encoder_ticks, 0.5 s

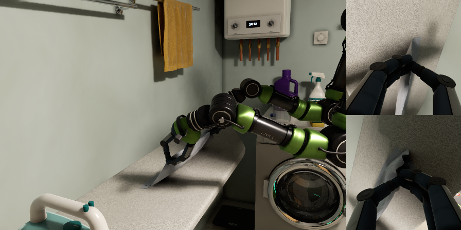R joints -25 10 106 -1 -53 166, 615 4 972, 43 1 -90, -75 -55 -36, 0, tips 0 -7 141, 12 2 141, -12 1 146. L joints 23 7 109 27 -55 154, 616 383 973, 43 0 -90, 90 0 43, 0, tips 0 15 142, 12 7 143, -12 7 143. Torso joints 658. Camera 218 1182 1318, 43 -88 -22, -90 -43 -4
1759,2157,3253,2032,1450,3941,0,0,-7,141,12,2,141,-12,1,146,2315,2123,3287,2351,1427,3796,0,0,15,142,12,7,143,-12,7,143,658

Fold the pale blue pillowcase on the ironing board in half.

1691,1966,3266,1922,1776,3916,0,0,14,128,12,-8,136,-12,-24,131,2395,1934,3276,2772,1662,3369,0,0,-7,130,12,24,132,-12,23,132,658
